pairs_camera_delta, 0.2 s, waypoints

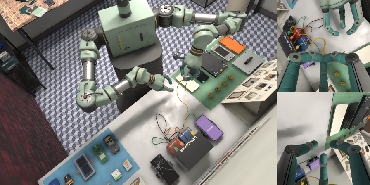R 177 -32 1099, 74 23 63, 66 -44 -61, 32, tips 0 -24 147, 21 12 147, -21 12 147. L 243 -67 983, -18 79 59, -49 -59 64, 0, tips 0 6 133, 7 -5 134, -7 -5 133. Base. Camera 1873, -12 -47 -87

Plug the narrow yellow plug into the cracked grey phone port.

R: position x=+21 y=+6 z=+20 rotation rx=-1.0 ry=-4.2 rz=-10.8 grip=+1 thumb thumb_x=+0 thumb_y=-1 thumb_z=+0 index index_x=+1 index_y=+0 index_z=+0 middle middle_x=+0 middle_y=+0 middle_z=+0 | L: position x=+0 y=+0 z=+0 grip=+1 thumb thumb_x=+0 thumb_y=-12 thumb_z=-9 index index_x=-16 index_y=+10 index_z=-14 middle middle_x=+16 middle_y=+9 middle_z=-14 | base forward=+0 left=+0 turn_left=+0.0
